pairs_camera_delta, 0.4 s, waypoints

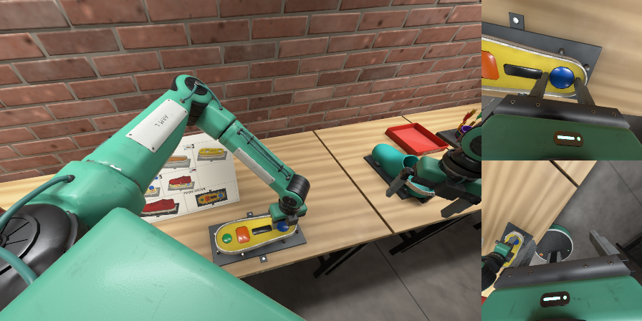R 443 103 491, 0 68 73, 88 35 -33, 110. L 150 225 700, 0 68 73, 97 -18 17, 54. Base. Camera 713, 0 -68 -73

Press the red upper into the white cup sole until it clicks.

R: position x=+0 y=+0 z=+0 | L: position x=-49 y=-77 z=-38 rotation rx=+0.0 ry=-6.9 rz=-7.6 grip=+6 | base forward=+0 left=+0 turn_left=+0.0
